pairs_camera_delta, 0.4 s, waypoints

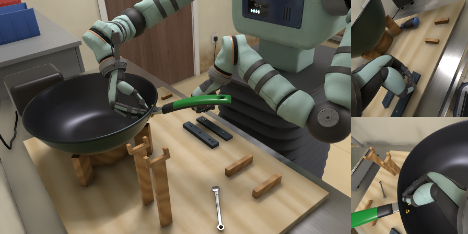R -73 -15 715, 86 51 -3, -50 85 -17, 0, tips 12 35 104, 17 43 105, 3 41 105. L 88 -13 910, 19 78 60, 96 -28 5, 0, tips 15 -35 90, 16 -44 92, 5 -37 57. Base. Camera 1397, -7 -83 -56

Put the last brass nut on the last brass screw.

R: position x=+2 y=+1 z=-1 grip=+1 thumb thumb_x=+1 thumb_y=+4 thumb_z=-1 index index_x=+0 index_y=-4 index_z=-2 middle middle_x=+0 middle_y=-1 middle_z=+0 | L: position x=-2 y=+2 z=-1 rotation rx=-4.0 ry=+1.3 rz=+2.2 thumb thumb_x=+0 thumb_y=+4 thumb_z=+0 index index_x=+0 index_y=-4 index_z=+0 middle middle_x=+0 middle_y=+0 middle_z=+2 | base forward=+0 left=+0 turn_left=+0.0
